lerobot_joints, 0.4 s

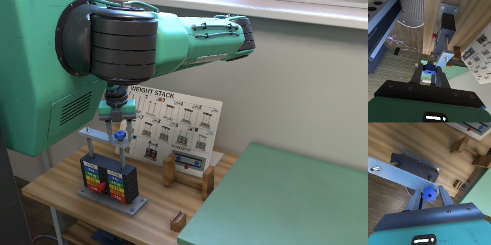R joints 78 9 -114 106 71 -69 -110, 396 49 278, -1 0 -100, 55 -83 -1, 48. L joints -14 34 0 129 72 -92 118, 343 219 330, -2 -64 -77, 100 -2 0, 35. Torso joints 913. Base. Camera -443 -647 920, 77 42 -48, 48 -88 -1
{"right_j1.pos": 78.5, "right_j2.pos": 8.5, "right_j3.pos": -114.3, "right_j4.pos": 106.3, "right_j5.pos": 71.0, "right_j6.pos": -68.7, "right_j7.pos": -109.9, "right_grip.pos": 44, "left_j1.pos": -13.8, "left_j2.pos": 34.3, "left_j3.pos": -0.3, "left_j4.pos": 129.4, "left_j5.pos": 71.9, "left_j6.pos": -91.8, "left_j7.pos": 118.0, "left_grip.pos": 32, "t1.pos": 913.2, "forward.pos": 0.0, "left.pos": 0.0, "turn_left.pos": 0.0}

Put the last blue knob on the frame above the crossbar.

{"right_j1.pos": 72.7, "right_j2.pos": 10.7, "right_j3.pos": -108.2, "right_j4.pos": 106.5, "right_j5.pos": 66.9, "right_j6.pos": -75.0, "right_j7.pos": -60.3, "right_grip.pos": 0, "left_j1.pos": -13.9, "left_j2.pos": 34.3, "left_j3.pos": -0.2, "left_j4.pos": 129.4, "left_j5.pos": 71.9, "left_j6.pos": -91.8, "left_j7.pos": 118.0, "left_grip.pos": 0, "t1.pos": 913.3, "forward.pos": 0.0, "left.pos": 0.0, "turn_left.pos": 0.0}
